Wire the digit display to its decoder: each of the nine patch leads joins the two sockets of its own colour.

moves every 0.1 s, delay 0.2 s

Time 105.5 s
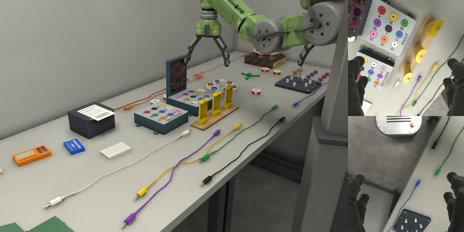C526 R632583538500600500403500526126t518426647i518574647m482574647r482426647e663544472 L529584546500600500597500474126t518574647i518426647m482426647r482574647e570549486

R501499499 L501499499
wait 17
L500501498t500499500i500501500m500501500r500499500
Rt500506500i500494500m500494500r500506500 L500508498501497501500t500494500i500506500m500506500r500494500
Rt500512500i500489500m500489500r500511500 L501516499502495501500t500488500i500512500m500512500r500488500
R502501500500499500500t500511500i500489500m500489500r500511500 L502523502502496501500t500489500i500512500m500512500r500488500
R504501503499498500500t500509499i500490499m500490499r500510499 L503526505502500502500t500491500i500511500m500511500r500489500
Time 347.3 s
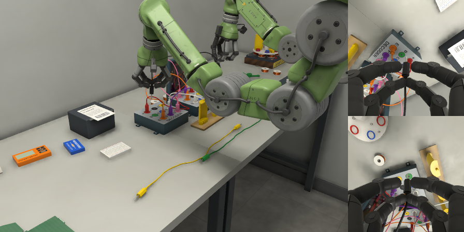C526 R546592573484599502550510414012t518486631i518514630m482507644r482494644e601566519 L481593504493595532400495494012t518514631i518486630m482494643r482505644e533575440

hold
hold
hold
hold
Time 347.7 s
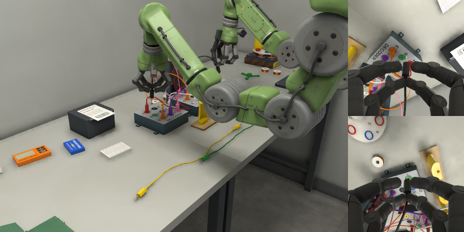C526 R546594573484599502550510414012t518486631i518514630m482507644r482494644e601569520 L481595504493595532400495494012t518514631i518486630m482494643r482505644e532579441

hold
hold
R499495500498501503500 L501492506502497500500
R497491501495503507500 L502485515505494500500
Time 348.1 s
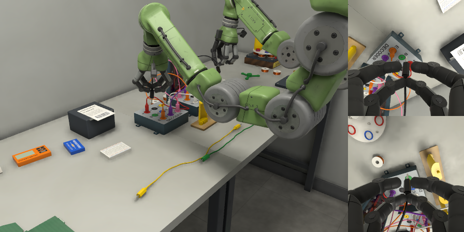C526 R546595573484599502550510414012t518486631i518514630m482507644r482494644e601569520 L481595504493595532400495494012t518514631i518486630m482494643r482505644e532579441

R495493504493504510500 L503483524508491499500
R493499505491505513500e503510514 L504487531509488499500e497501508
R490510505490505514500 L504497535510488499500
R489521504491505513500 L503509534510488499500
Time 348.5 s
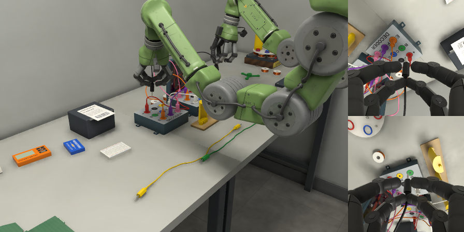C526 R544592573476597497546509412012t518486631i518514630m482507644r482494644e601569522 L481591511491592537401497486012t518514631i518486630m482494643r482505644e531578444

R485529501492504511500 L502520529508490500500
R481532498494503509500 L501529523507492500500
R478528493496502506500 L501532514505495500500
R476521487498501504500 L501532506503497500500
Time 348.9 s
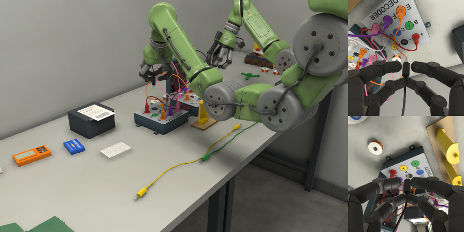C526 R538600575458590486538504408012t518486631i518514630m482507644r482494644e602581527 L482594526486587547405501469012t518514631i518486630m482494643r482505644e534582448

R477514482 L501530501
R480510481 L501527498
R488505487 L501517497501500500500
hold
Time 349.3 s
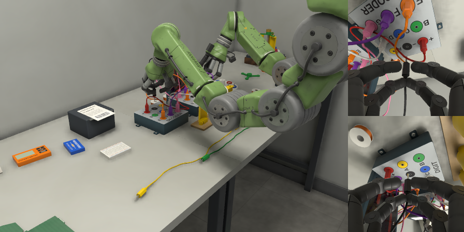C526 R527611570452586483537502407012t518486631i518514630m482507644r482494644e600590524 L482609531483585550407503464012t518514631i518486630m482494643r482505644e538591446

hold
hold
hold
hold
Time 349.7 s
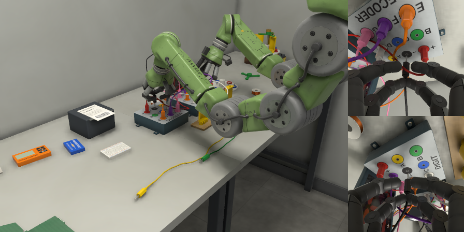C526 R525612568452586484537503407012t518486631i518514630m482507644r482494644e599590524 L482612530483585551407503464012t518514631i518486630m482494643r482505644e538592445

R501503499501501501500 L500503498501500501500
R500506499502501502500 L500506499
R499505498502500502500 L500505500
R498503498 L499503502
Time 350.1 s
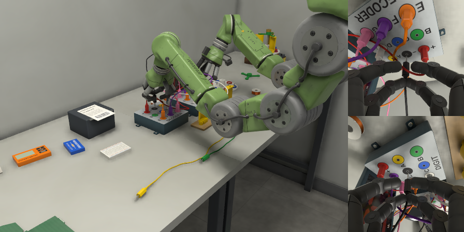C526 R525613568451586485536504407012t518486631i518514630m482507644r482494644e600592523 L482613530483584551407503464012t518514631i518486630m482494643r482505644e539593444

R497503498 L498503503
R496502498 L499503503
R498503498 L500502501
R501503499 L500503499
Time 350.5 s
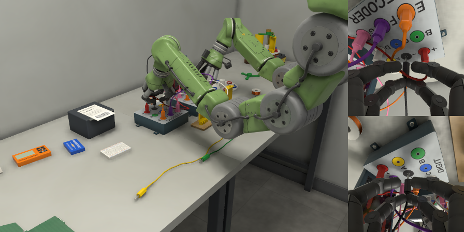C526 R524615568450585486536506407012t518486631i518514630m482507644r482494644e600592522 L482615531483584551407503464012t518514631i518486630m482494643r482505644e538593445

R502504499 L501505498
R501504499 L501507498
Rm500488494
R500502499m500487493 L500505499
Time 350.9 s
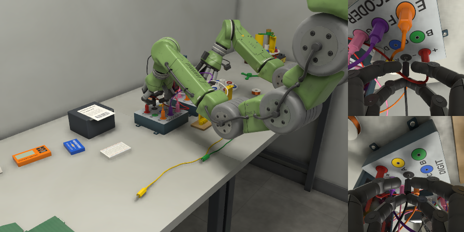C526 R523617568450585486536506407012t518486631i518514630m482507644r482494644e600593522 L482616532482584551407503464012t518514631i518486630m482494643r482505644e539593445

hold
Rm500487494
hold
hold
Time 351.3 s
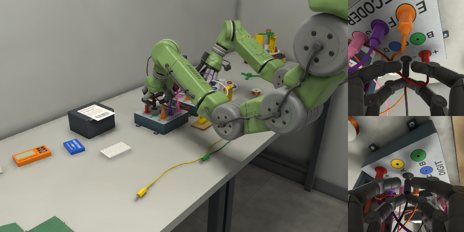C526 R523617568449585486536506407012t518486631i518514630m482506644r482494643e600593522 L482617532483584552407503464012t518514631i518486630m482494643r482505644e539594445

R500505499 L501504499
R500507499 L501507499
R501509499 L501509498
R502508499 L501511498
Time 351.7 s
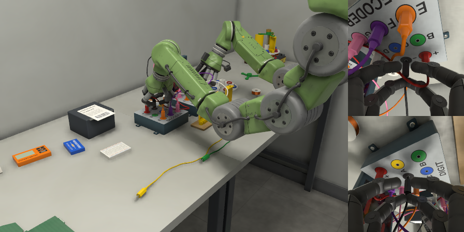C526 R523618568449585486536506407012t518486631i518514630m482506644r482494643e600593522 L482618532482584552407503464012t518514631i518486630m482494642r482505644e539594444

R502510498 L502513498r500489494
R502512498 L502514498
R502515498m500488494 L502516498
R502517499r500512495 L502518498
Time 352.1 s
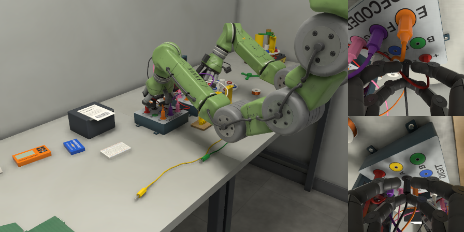C526 R524619567448585486536507407012t518486631i518514630m482505643r482494643e601594521 L482619531482583553407502464012t518514631i518486630m482494642r482505643e540595443

R502519498e501509497 L502518498e501502499
R503518498e501507498 L503520498e503508497
R503520498r500514495 L504523497
R503523498 L504525497
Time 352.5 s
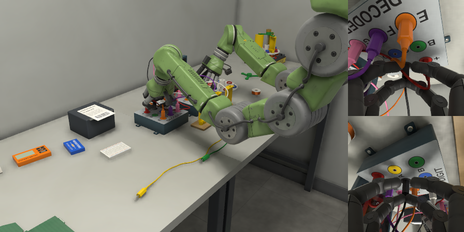C526 R524620567448584487536507407012t518486631i518514630m482505643r482491643e602596520 L482620531481582553407502464012t518514631i518486630m482494642r482505643e540595443

L504525497497500497500
R503521498 L504524498
R501516500 L502518499
R499510501 L500511500
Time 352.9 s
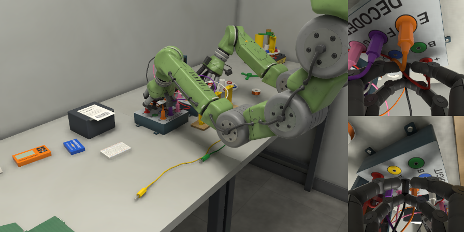C526 R524620567446584487536509407012t518486631i518514630m482504642r482490643e602597520 L482620531480581555407501464012t518514631i518486630m482494642r482505642e541597442

R498503501m500489495 L499505501
R497498502 L498500502
R498497501 L499499501
hold
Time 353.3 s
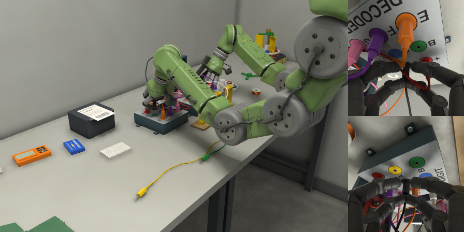C526 R524620567449585486536506407012t518486631i518514630m482504643r482493643e602596521 L482620531482583553407502464012t518514631i518486630m482494642r482505642e540597443

hold
hold
hold
Lm500490504r500505502
Lr500510503
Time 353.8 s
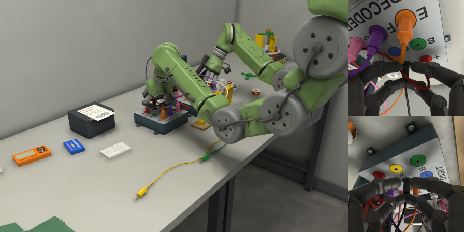C526 R523620567450585486536506407012t518486631i518514630m482505643r482494644e601595521 L482620531482584552407503464012t518514631i518486630m482494643r482505643e539596444

Lr500511504
L500501500
Lr500506502
hold
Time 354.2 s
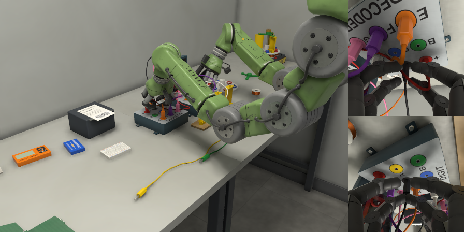C526 R523620568450585486536506407012t518486631i518514630m482505643r482494644e601595521 L482620532483584552407503464012t518514631i518486630m482484646r482514646e539595444

Lr500501500
hold
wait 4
L500500499
hold
